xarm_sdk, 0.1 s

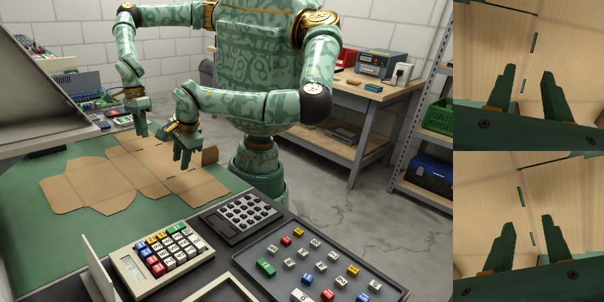R 462 -119 50, -1 23 -97, -3 -97 -23, 32. L 464 116 51, -1 -23 -97, -3 -97 24, 32. Base. Camera 889 765 504, -60 -65 -47, -75 66 5
right.set_servo_cartesian([462.0, -119.1, 49.7, -166.9, 0.7, -1.4])
right.set_gripper_position(251)
left.set_servo_cartesian([464.2, 115.6, 51.0, 166.4, 0.3, -1.9])
left.set_gripper_position(244)
base.move(0.0, 0.0, 0.0)

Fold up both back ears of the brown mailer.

right.set_servo_cartesian([502.4, -144.7, 44.3, -170.3, 0.4, -1.4])
left.set_servo_cartesian([506.9, 138.5, 45.6, 170.0, 0.1, -1.3])
left.set_gripper_position(248)
base.move(-0.1, -0.1, 0.0)
